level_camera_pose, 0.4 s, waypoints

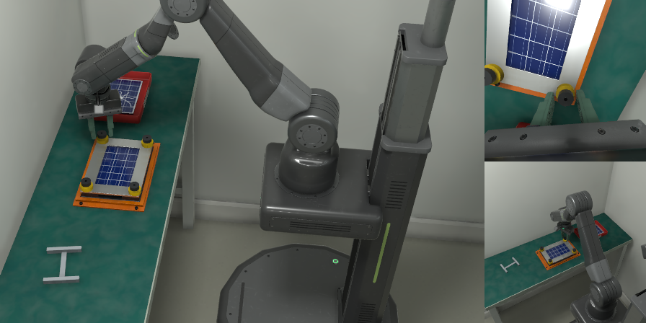R -322 1317 1533, 0 100 0, -96 0 -28, 34. Base. Camera 1376, 3 68 74, 100 -4 0
R419829633500600500404500472034 B500500500

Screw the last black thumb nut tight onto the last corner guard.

R419829633500600500446500416017
